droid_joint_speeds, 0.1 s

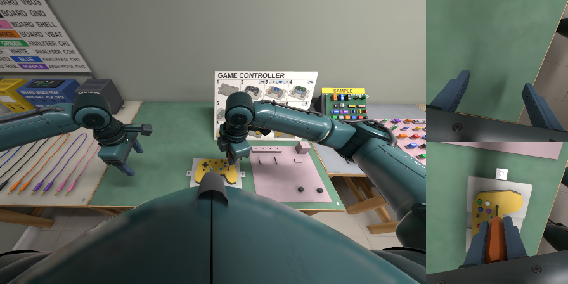R joints 65 27 -75 115 70 -103 154, 363 -63 120, 1 -1 -100, -94 -33 0, 19. L joints 74 67 -84 128 80 -87 -31, 349 256 128, 0 0 -100, -100 2 0, 74. Torso joints 418. Base. Head 0 52. Camera 105 0 535, 62 0 -78, -1 -100 0

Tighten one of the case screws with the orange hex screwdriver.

[0.15, 0.05, -0.16, 0.01, 0.08, 0.15, -2.05, 1.00, 0.00, 0.00, 0.00, 0.00, 0.00, 0.00, 0.00, 0.32, 0.000, 0.000, 0.000, 0.00, 0.00, 0.00]
